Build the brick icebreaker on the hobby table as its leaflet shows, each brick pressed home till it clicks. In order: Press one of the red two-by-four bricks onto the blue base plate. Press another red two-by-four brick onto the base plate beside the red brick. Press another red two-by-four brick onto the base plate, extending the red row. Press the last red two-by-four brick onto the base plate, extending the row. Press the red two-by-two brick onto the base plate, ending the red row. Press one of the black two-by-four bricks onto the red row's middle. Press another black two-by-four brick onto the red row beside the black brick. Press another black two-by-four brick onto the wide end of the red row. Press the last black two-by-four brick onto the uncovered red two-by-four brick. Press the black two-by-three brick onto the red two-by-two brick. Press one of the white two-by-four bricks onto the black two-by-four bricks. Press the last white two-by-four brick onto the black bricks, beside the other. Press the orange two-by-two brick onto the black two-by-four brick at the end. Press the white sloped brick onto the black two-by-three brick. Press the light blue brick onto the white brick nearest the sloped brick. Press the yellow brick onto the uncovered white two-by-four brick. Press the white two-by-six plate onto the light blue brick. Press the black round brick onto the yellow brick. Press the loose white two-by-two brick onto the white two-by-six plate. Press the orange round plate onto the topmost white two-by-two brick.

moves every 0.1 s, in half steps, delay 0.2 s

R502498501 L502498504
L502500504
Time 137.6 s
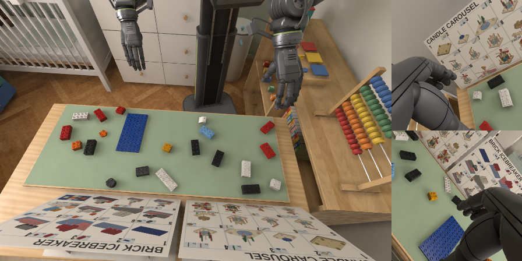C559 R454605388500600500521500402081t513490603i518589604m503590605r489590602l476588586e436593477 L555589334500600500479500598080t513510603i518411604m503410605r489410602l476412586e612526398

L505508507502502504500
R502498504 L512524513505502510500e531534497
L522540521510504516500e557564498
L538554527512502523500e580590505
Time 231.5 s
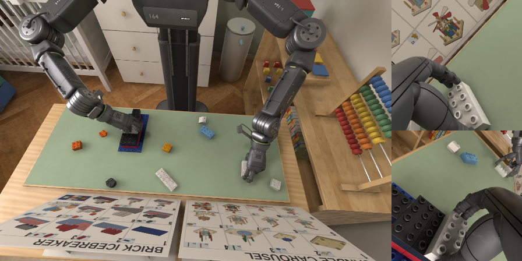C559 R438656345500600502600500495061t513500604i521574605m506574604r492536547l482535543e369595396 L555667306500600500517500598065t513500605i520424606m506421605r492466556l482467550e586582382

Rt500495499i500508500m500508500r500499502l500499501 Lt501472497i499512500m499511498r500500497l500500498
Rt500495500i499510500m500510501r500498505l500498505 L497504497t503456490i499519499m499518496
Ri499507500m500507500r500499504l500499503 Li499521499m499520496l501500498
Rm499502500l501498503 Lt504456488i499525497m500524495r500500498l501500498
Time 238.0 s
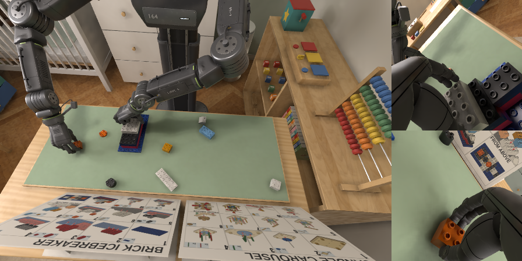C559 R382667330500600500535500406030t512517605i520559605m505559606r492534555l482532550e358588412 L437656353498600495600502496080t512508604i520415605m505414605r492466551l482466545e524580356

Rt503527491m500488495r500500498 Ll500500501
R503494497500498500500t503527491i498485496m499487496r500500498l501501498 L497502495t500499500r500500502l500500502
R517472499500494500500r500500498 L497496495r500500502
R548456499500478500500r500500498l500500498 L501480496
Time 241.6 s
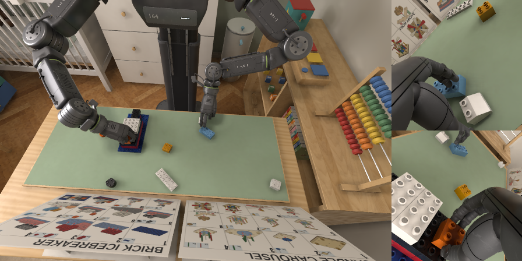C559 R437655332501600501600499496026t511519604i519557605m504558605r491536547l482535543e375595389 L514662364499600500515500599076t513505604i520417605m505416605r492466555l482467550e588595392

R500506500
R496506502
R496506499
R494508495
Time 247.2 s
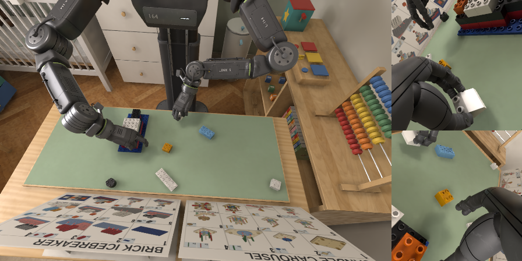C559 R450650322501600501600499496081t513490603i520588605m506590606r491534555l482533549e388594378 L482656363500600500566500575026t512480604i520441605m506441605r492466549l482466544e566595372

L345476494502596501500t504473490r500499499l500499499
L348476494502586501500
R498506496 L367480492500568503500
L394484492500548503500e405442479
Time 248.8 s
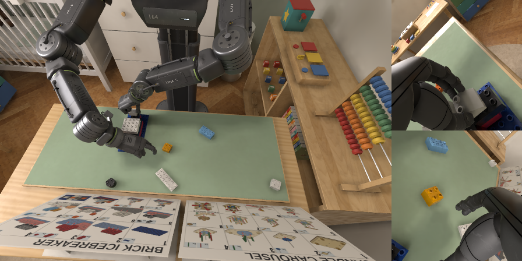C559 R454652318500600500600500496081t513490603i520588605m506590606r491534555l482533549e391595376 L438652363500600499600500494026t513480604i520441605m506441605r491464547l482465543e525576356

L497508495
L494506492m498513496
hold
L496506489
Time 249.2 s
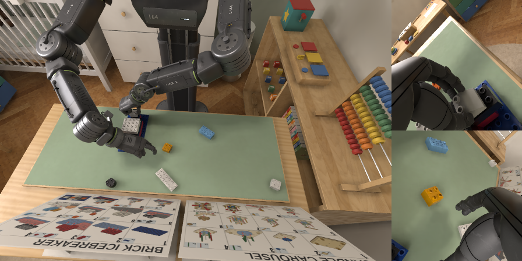C559 R454652318500600500600500496081t513490603i520588605m506590606r491534555l482533549e391595376 L438654363499600499600500493026t513480604i520441605m506441605r491464547l482465543e525578356

L499506492
L502506494
L503506497
L500506500
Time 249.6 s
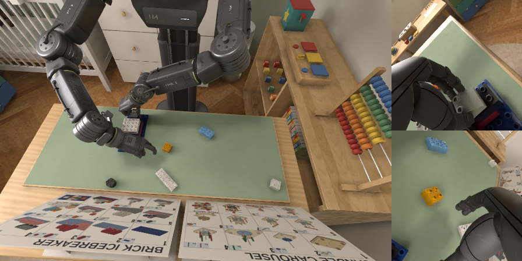C559 R454652318500600500600500496081t513490603i520588605m506590606r491534555l482533549e391595376 L438654363500600499600500493026t513479604i520441605m505441605r491464547l482465543e524578356

L496506499
L495508496
L495510493
L495516493
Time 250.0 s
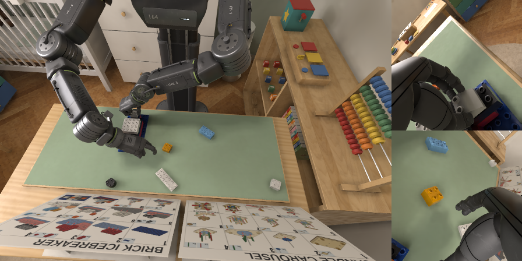C559 R454652318500600500600500496081t513490603i520588605m506590606r491534555l482533549e391595376 L438654363499600499600500493026t513479604i520441605m505441605r491464547l482465543e525578356

L497520495
L497524495
L497522495
L497522495
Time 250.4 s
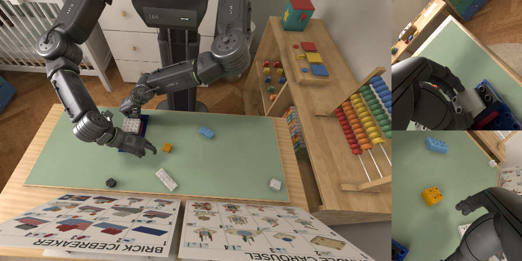C559 R454652318500600500600500496081t513490603i520588605m506590606r491534555l482533549e391595376 L438655363499600499600501493026t513480604i520441605m505442605r491464547l482465543e524578356

hold
hold
L497514495t502479494i499509498m500509497
L495508496500500500500t500493498i500503499m500503499
L495506496t500501500i500499500m500499500
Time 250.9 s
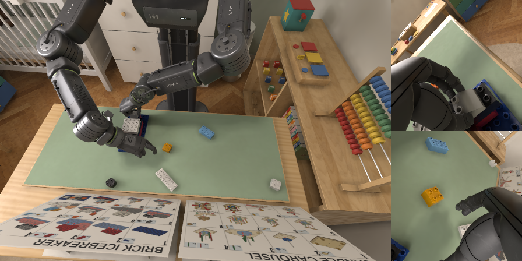C559 R454652319500600500600500496081t513490603i520588605m506590606r491534555l482533549e391595376 L438656363499600499600501493026t513480604i520442604m505442604r491464547l482465543e524579356

L495504496t500501500
L497498495t500501500i500498500m500498500
L498488496t500501500i500497500m500497500
L505468488t500505500i500494500m500494500r500501501l500500501
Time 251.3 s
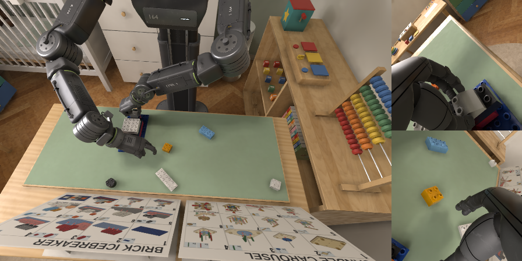C559 R454653318500600500600500496081t513490603i520588605m506590606r491534555l482533549e391595376 L438656363499600498600501493030t512483604i520441604m505441604r491464547l482465543e524579356

L518450476t500510500i500489501m500490501r500502503l500500502
L548452446500496500500t500508500i500492501r500501505l500501503e570446491
L579468420501490498500r500501504l501502505e595448497
L603492401501486498500l500501503
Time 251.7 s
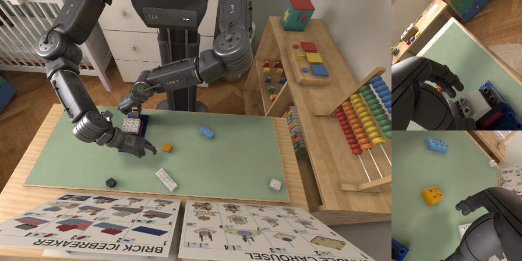C559 R454652318500600500600500496081t513490603i520588605m506590606r491534555l482533549e391595376 L439650362499600498600501493040t512488604i520434605m505435605r491465548l481465544e527575355

L610506392501482498500m501499500r500500502
L613514389501480498500l500500501
L613518389501478498500r500500502
L613520389501478498500
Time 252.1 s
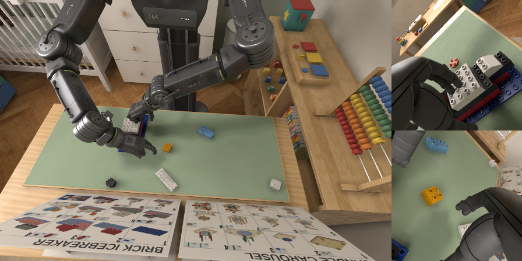C559 R454652318500600500600500496081t513490603i520588605m506590606r491534555l482533549e391595376 L455646347499600498600501501050t512492604i520430605m505430605r491466552l481466548e541570355

L614520390501478498500r500500502l501500501e586516531
L614520390501478498500e573518531
L614520390501478498500e559520529
L609518393501482498500l500501501e548524527
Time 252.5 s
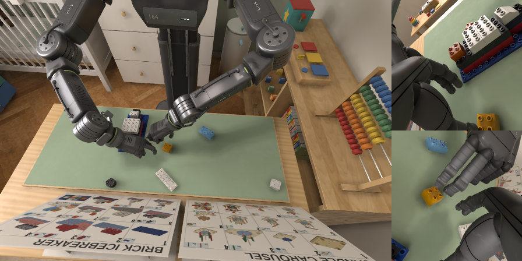C559 R454652318500600500600500496081t513490603i520588605m506590606r491534555l482533549e391595376 L475649328499600500599501514050t512493604i520430605m506429605r491466554l482467549e555574359

L601518402498484499500e536524523
L580516421498488499500e525520516
L559512440
L533508465
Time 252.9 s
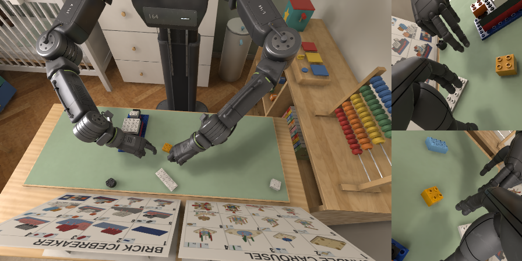C559 R454653318500600500600500496081t513490603i520588605m506590606r491534555l482533549e391595376 L495651310500600500597500525050t512493604i520430605m506429605r491466555l482467550e560579362

hold
hold
hold
R519500506500504500500
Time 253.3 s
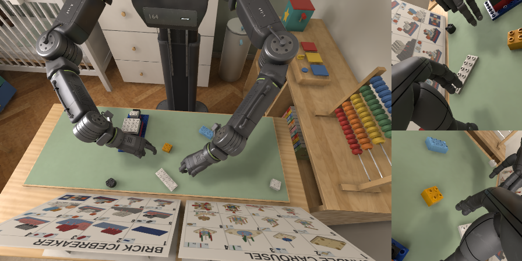C559 R454652318500600500600500496081t513490603i520588605m506590606r491534555l482533549e391595376 L503652303500600500596500528050t512493604i520430605m506429605r491466555l482468550e560581363

R544496519502508501500
R578500535502516501500
R600510546500524500500
R618520553501534498500
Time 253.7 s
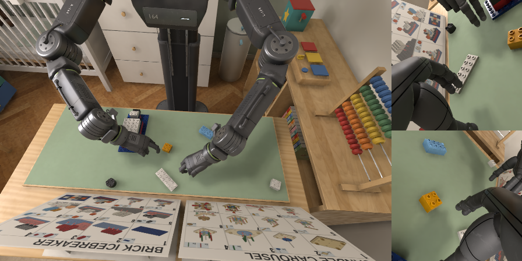C559 R459652321499600500600501493081t513490603i520588605m506590606r491534555l482533549e391595376 L503652303500600500596500528050t512493604i520430605m506429605r491466555l482468550e560581363

R624524555500540497500
R627526558500544497500
R627528561500546497500
R627528561501546498500
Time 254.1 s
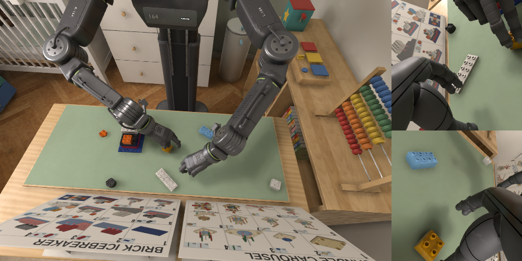C559 R482655331499600500595501470081t513490603i520588605m505590606r491534555l482533549e397598375 L503652303500600500596500528050t512493604i520430605m506429605r491466555l482468550e560581363

R625526556500544500500
R618524553500538500500
R609522548498532499500e612544514
R585520538498524499500
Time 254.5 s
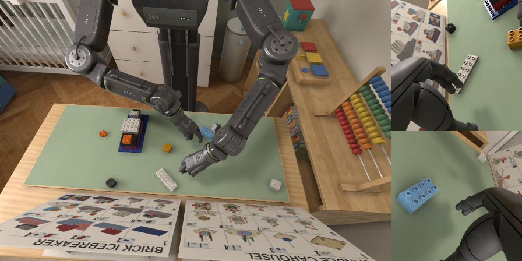C559 R505659342499600501584501446081t513490603i520588605m505590606r491534555l482533549e412607376 L503652303500600500596500528050t512493604i520430605m506429605r491466555l482468550e559581363

R560516528498516499500
R534510516
hold
hold
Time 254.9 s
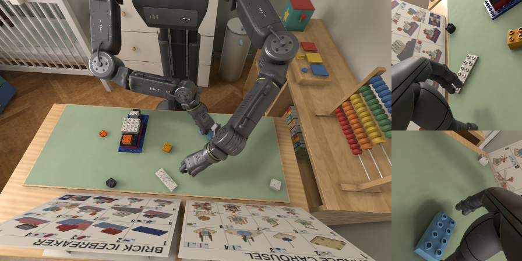C559 R517662348500600500578500437081t513490603i520588605m505590606r491534555l482533549e423612378 L503652303500600500596500528050t512493604i520430605m506429605r491466555l482468550e559581362

hold
hold
hold
R497502500
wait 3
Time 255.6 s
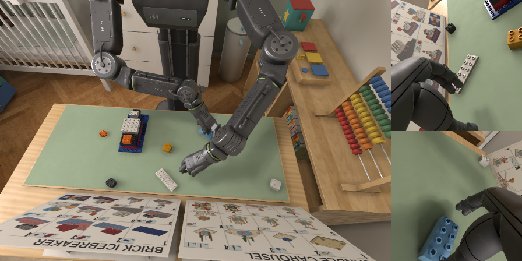C559 R518662348500600500578500437081t513490603i520588605m505590606r491534555l482533549e424612379 L503652303500600500596500528050t512493604i520430605m506429605r491466555l482468550e559581363

R498522499500496500500t500507501i500497501m500497500
R498538499500494500500t500512501i500491501m500492500
R498538499t500515501i500488501m500488500
R498524496t500512500i500492499m500489500
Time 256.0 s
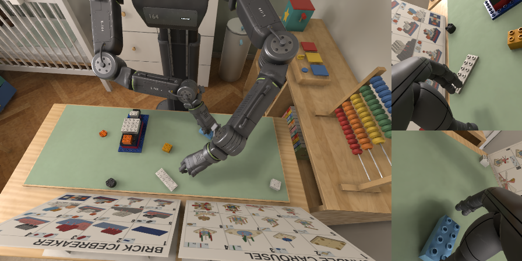C559 R518664348500600500579500438077t513496604i519584606m505586606r491534555l482533549e424612379 L503652303500600500596500528050t512493604i520430605m506429605r491466555l482468550e559581363

Rt500505500m500489500
Rt500508500i500504500m500498500
R498504499t501525498i500494502m500492499r500500498l500500499
Rt503541491i499485502m499483497l500500498
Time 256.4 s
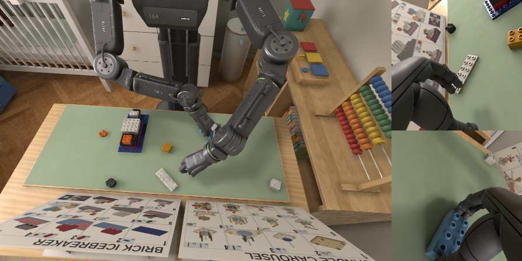C559 R518667348500600500579500439061t513503604i520578606m505576606r491534555l482533549e425613380 L503652303500600500596500528050t512493604i520430605m506429605r491466555l482468550e559581363

Rt503542489i499481501m499478496r500500497
R497500497t503542487i499479499m499475495l501500498
R490478499i499478499r500500498l501501498
R477454499500498500500r500500498
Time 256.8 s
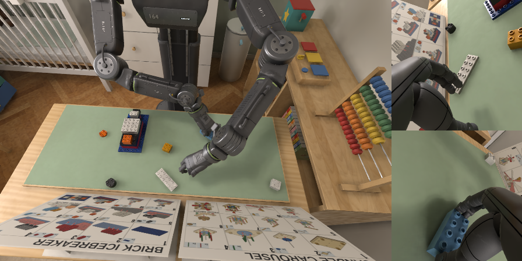C559 R518667348500600500579500439057t513508605i519578607m505578605r492534553l482533548e425613380 L503652303500600500596500528050t512493604i520430605m506429605r491466555l482468550e559581362

R441440502500492500500r500500498l500500498
R402442504502484501500e413464482
R371456503503476500500r500500498l500500498e386456489
R356468503503468500500
